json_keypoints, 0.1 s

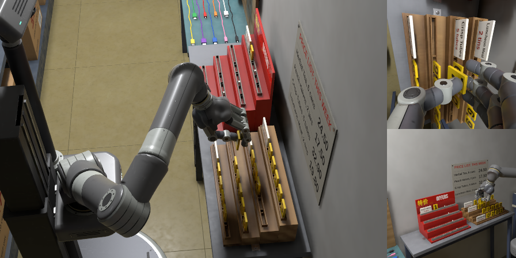R 515 33 173, 47 -3 -88, 88 -4 47, 0, tips 0 6 166, 30 31 178, 0 27 181, -30 31 178. Camera 291 -1091 1448, 7 68 -73, 99 -12 -2
{"arm": {"points": [458.9, 36.4, 279.1, 506.4, 33.5, 168.5, 524.1, 32.8, 177.9], "thumb": [0.0, 5.5, 166.3], "index": [30.3, 31.2, 178.1], "middle": [0.0, 26.9, 181.3], "ring": [-30.3, 31.2, 178.1]}}

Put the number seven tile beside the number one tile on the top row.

{"arm": {"points": [470.7, 80.9, 288.0, 520.3, 79.1, 178.3, 537.7, 78.4, 188.0], "thumb": [0.0, 7.1, 164.8], "index": [30.3, 30.9, 178.0], "middle": [0.0, 23.1, 180.4], "ring": [-30.3, 30.9, 178.0]}}
